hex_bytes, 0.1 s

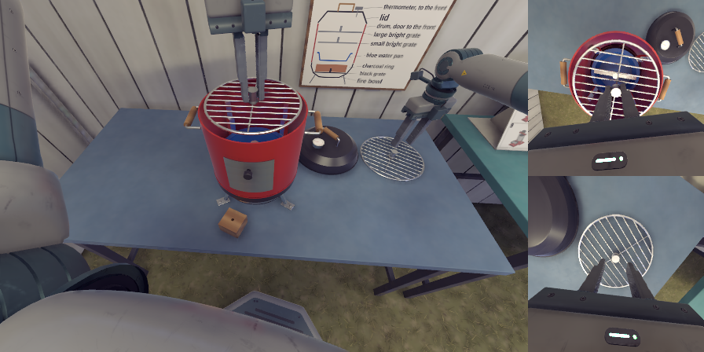R 487 497 541, 0 100 0, 97 0 24, 50. L -24 234 400, 0 100 0, 97 0 24, 21. Camera 581, 0 79 61, 100 0 0

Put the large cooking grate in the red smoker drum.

8007FF8978008008009B580F7F98C08077E281DFF7
